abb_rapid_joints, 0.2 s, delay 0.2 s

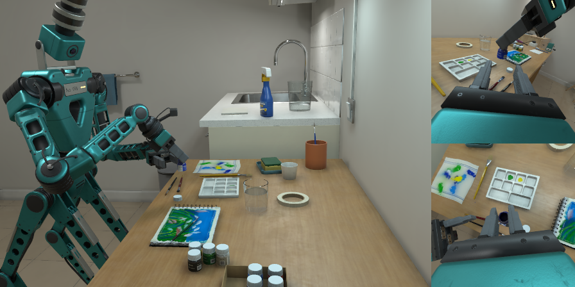R joints 35 33 -37 116 -141 81 19, 506 -113 124, 56 33 -76, 51 -86 0, 24. L joints -2 8 -28 106 -108 24 -64, 444 -45 85, 62 -78 0, -78 -62 0, 48. Torso joints 136. Camera 796 -1256 451, -15 96 -24, 99 14 -5
T_ROB_R: MoveAbsJ [35.3,32.6,-36.6,116.4,-141.2,80.5,18.7], vmax, fine, tool0;
T_ROB_R: g_MoveTo 23.7;
T_ROB_L: MoveAbsJ [-1.7,8.1,-27.9,105.9,-108.0,24.2,-63.5], vmax, fine, tool0;
T_ROB_L: g_MoveTo 48.5;
Set_torso [136.2];

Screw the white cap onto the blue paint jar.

T_ROB_R: MoveAbsJ [34.5,31.4,-38.7,119.9,-142.3,81.8,19.9], vmax, fine, tool0;
T_ROB_R: g_MoveTo 19.3;
T_ROB_L: MoveAbsJ [4.7,2.2,-30.2,96.6,-109.5,22.7,-64.5], vmax, fine, tool0;
